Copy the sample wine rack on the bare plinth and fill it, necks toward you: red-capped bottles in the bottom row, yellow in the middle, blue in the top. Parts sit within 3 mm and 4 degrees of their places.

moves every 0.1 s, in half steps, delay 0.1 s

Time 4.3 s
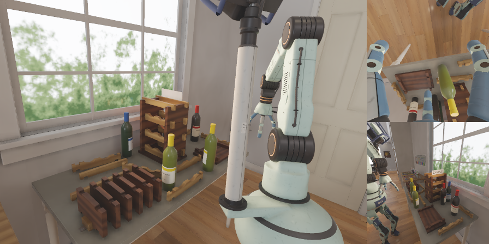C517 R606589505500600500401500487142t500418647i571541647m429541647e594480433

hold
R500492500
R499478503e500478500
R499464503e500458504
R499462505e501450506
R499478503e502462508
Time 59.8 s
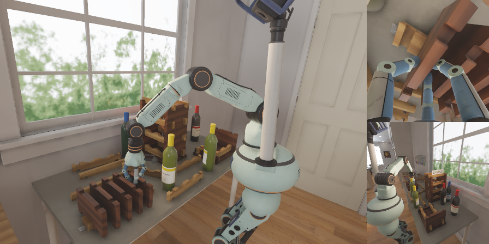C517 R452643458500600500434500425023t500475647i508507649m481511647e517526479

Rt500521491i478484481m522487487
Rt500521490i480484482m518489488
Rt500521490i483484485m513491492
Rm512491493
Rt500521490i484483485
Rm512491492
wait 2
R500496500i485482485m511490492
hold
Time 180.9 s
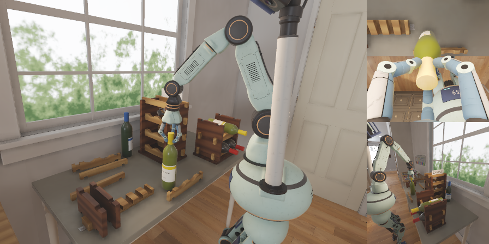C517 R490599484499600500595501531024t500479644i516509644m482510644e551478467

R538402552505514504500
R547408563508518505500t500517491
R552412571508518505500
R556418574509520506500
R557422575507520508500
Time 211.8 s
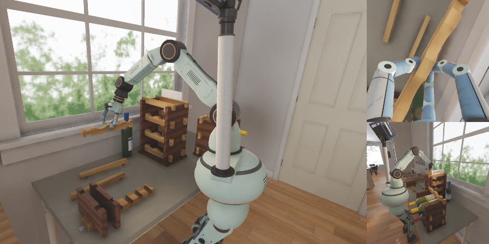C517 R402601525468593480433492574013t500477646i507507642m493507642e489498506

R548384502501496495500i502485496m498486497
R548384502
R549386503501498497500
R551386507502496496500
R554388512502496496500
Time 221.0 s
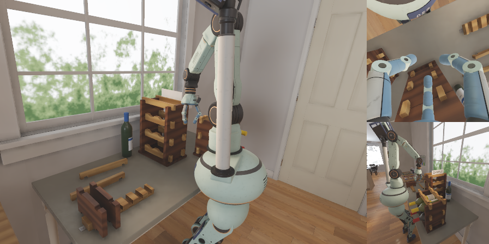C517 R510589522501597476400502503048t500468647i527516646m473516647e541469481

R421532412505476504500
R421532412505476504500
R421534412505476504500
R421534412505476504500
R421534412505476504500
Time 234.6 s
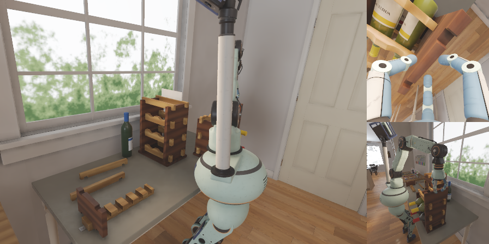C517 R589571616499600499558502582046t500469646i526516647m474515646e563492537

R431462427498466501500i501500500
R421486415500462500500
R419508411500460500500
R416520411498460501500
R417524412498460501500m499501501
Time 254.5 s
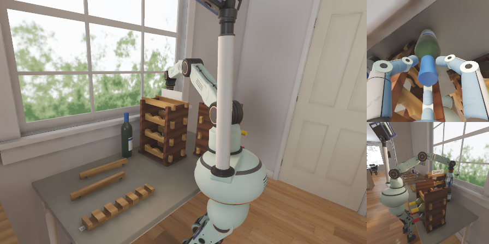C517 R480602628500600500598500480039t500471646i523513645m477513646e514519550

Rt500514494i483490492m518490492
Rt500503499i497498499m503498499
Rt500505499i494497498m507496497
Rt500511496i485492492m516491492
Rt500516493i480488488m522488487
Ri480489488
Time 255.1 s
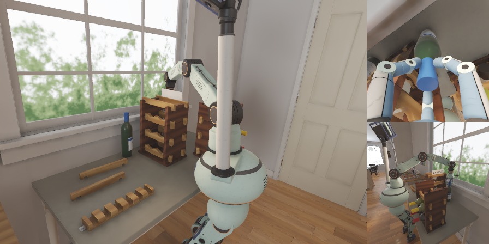C517 R480603628500600500598500480025t500480644i516509644m481511645e514519550

Rm522488487
Ri480489488
Rt500515492i479488487m522487486
Rm523487486
Rt500516492i478488486m524487485
hold
Rt500517491i477488485m525486484
R500498500
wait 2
R503468501501500502500
R511438503500502504500
R529408506502508511500
R550388505505514516500
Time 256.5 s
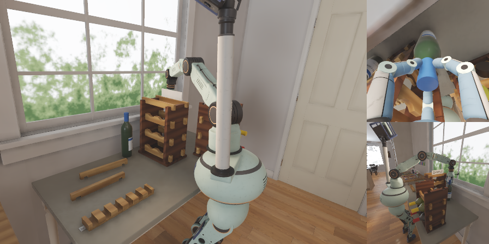C517 R482596628498600501598502479024t500481644i516509644m482511644e515516549

R567382506505520520500
R579388506506522522500
R585396509509520523500
R583398510509520523500
R582398509509520523500
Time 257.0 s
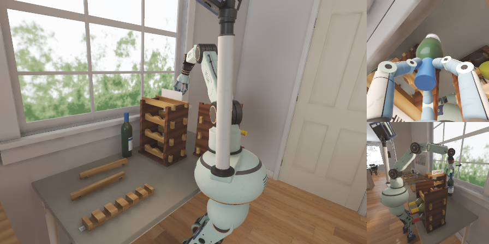C517 R501567631479597510590523462024t500480644i516509644m482510644e530498541

R584400508511520522500
R585400509511520522500
R585396509513522522500
R582398509515522521500
R579404506514518520500
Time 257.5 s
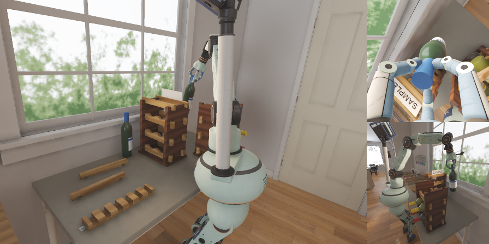C517 R523541634464590525574544449024t500480645i516509644m482511644e544488532

R570416507512514516500
R558430507509510511500
R540448504504506507500i478489486m524486485
R524466502
R512480500
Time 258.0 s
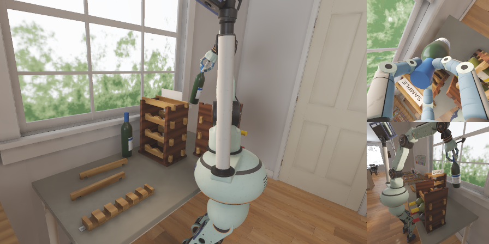C517 R539523637458584535564554446024t500479645i515509643m482511644e552486530

hold
hold
B499500500
B492502500
B479506500
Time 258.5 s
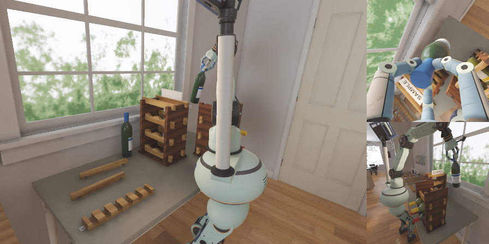C517 R539522637459584535564554445024t500479645i515509643m482511644e553486531

B465510500
B454513500
R510488489504500502500 B447514500
R506492494 B446515500
B448514500
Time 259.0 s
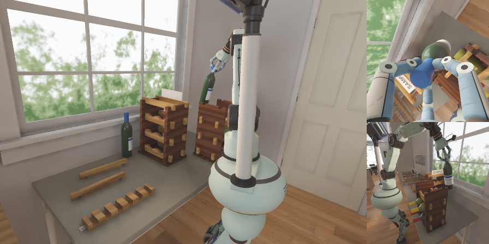C517 R557522621458584535564554446024t500479645i515510643m481511644e568486517

R499494498502500503500t500519489i478489487 B456512500
B467509500
B480506500
hold
hold
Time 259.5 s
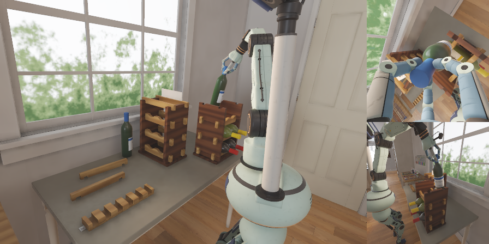C517 R573522607458584535564555446025t500480645i515510644m481511644e585486501

hold
R499494498504500502500
hold
hold
hold
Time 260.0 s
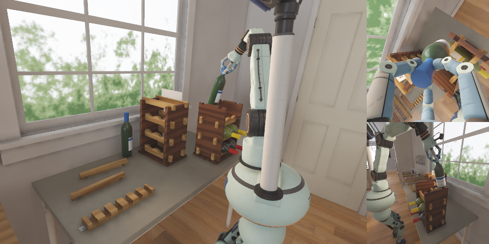C517 R571522608458583536564555446025t500480645i515510644m481512644e584486501

Ri479487486m524484485
R501492497
hold
R502496496
R502508496502502503500
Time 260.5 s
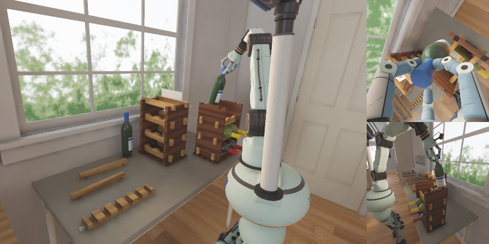C517 R571522608458583536564555446025t500480645i515510644m481512645e584486501

R502516496505504504500
R504514495505502504500
R503508493503502505500
R502502496
hold
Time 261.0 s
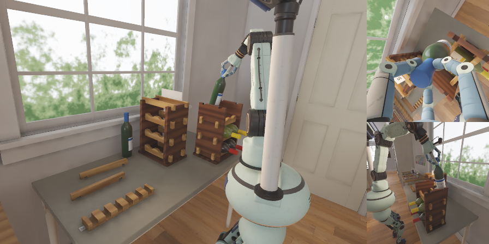C517 R572527608457582538561557445025t500480645i515510644m481512645e584484498

hold
hold
hold
hold
R501492495
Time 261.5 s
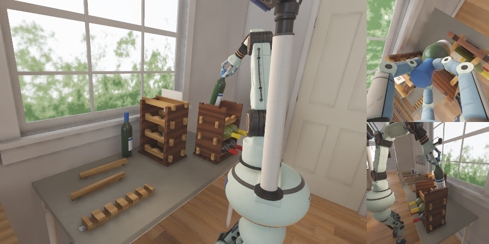C517 R572528608457582538561557445025t500480645i515510644m481512645e584484498

hold
hold
R488506512504500502500
R477524523
R482542520t499519489i479488487m523483485
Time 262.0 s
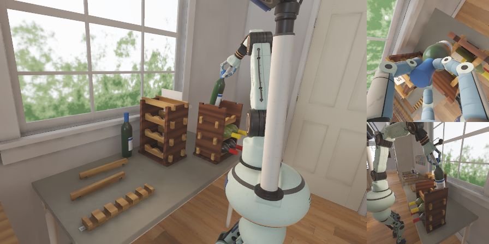C517 R570529609457582538561558446025t500480645i515510644m481512645e584485499

R499546503504500502500
R525532476
R548514455
R557508447
R555514448
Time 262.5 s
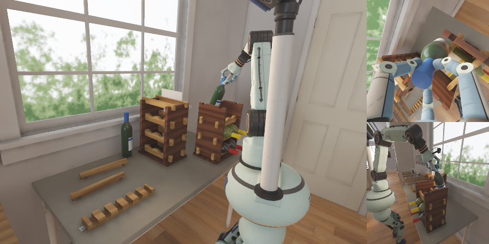C517 R575540606457581539561559446024t500481644i515511644m481511645e584483497

R552520450502500503500t499518490i480486487m525484484
R552524450502500503500
R550528451505500504500t499516491m526483482
R549534454507500508500t499515492i479484485
R548540455509500511500
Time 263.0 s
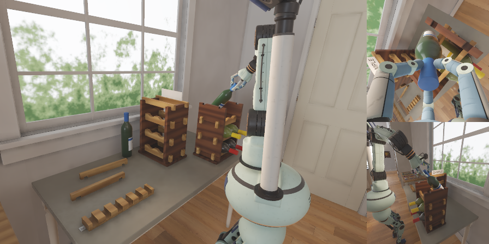C517 R588547593453577543558563449024t500483642i515512645m481513646e587478488

R545548459510498513500
R541552464512498516500t499513494i478484484m526481481
R538558466514500520500
R533562469517500520500t499512495i477484483
R529564471517500520500
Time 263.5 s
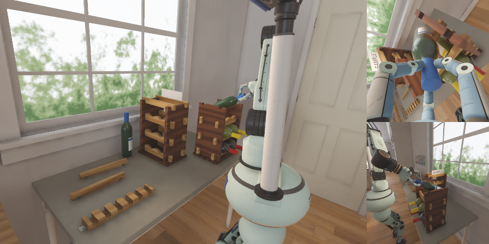C517 R599561584442562553547579459023t500485641i516512645m481514646e594478487

R527568475517500520500t499511496m527481480
R523570479516500518500
R517566482510498513500
R513560487504498507500t499509497
R508550490502500503500
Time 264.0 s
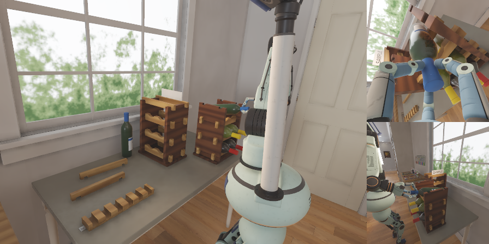C517 R605579578432542560532591473023t500486640i515513645m481514646e608487496

R505542492501500502500t499508499i476483482m528480479
R504534495t499507499m528480478
R502530496t499506500i475483481
R502518499
R500506500t499505501m527482480
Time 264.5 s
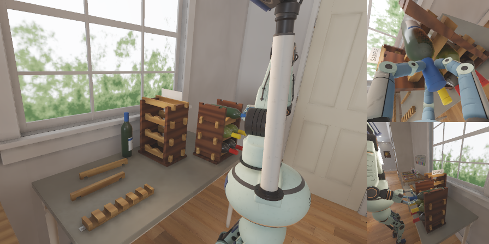C517 R607589576431539561529592475023t500487639i516513646m481514646e615494502

hold
Rt499504501i474483480m529481478
R497500502t499504501m530481477
R495500503
R492500507t499503502m529482478
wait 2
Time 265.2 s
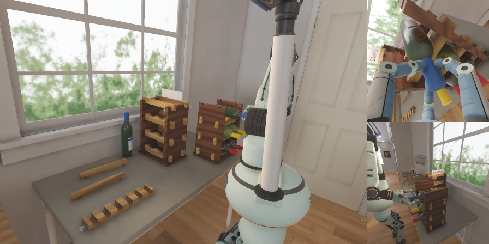C517 R607589577431539561529592474023t500486639i516513646m481514646e615494502

hold
R498500501500500500500t499503502i473484479m530482477
Rt499502502
hold
hold
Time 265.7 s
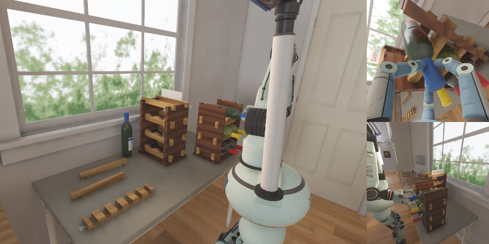C517 R607589577431537562528593475023t500486640i515513645m481514646e615495503

R500500500500500500500t499502502m531482476
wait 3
Rt499503501i474486481m530484479
Rt500502500i486493492m516491491
Rt500500499i501500500m500501500
Rt500498500i502501500m498501500
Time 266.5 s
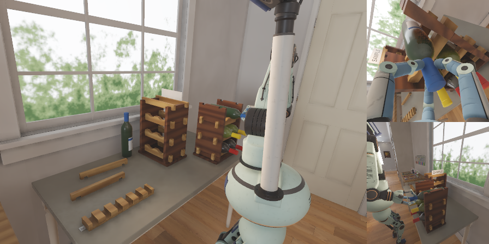C517 R607589577431536562527593476025t500485641i516513645m480514646e616495503

Rt500495501i503501500m497501500
Rt500488503i509504500m493502499
Rt500486504i512503500m493502500
Rt500490504i509502501m495501500
Rt500494503
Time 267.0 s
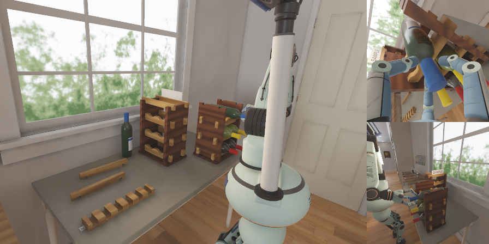C517 R607589577431537562528593475046t500471644i526517646m473517646e615495503

R502484496497500495500t500494501i504501500m496501500
R509460492
R494436487504494484500t500496500i503501500
R463418485518484464500
R436418483525478452500
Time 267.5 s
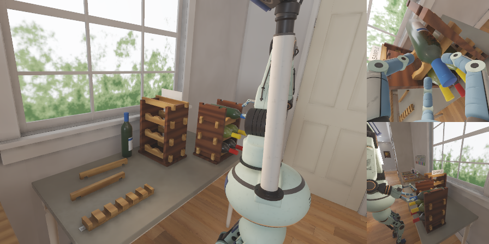C517 R606579575433543561538590478057t500464646i532518646m469518646e611488497

R420426480526474447500
R417438478526470447500
R413446475523468449500
R407450474521466450500
R401450471520464448500
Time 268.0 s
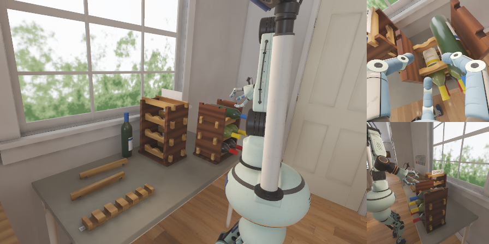C517 R584561569444560557578561514058t500463646i532518646m468518646e586473475

R398450470517462450500
R398450470514462454500
R396450471514460454500
R396452471511460456500
R399452472508462460500
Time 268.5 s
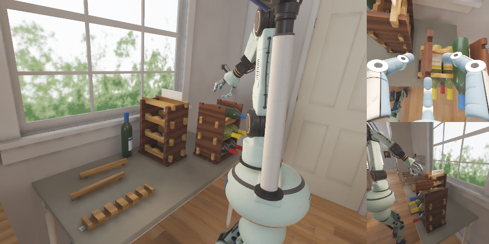C517 R555548560457575549585515551058t500463646i532518646m468518646e574469451

R402454473508462463500
R419464479506466471500
R444476485502476480500
R470486493501488490500
R489494497501494497500
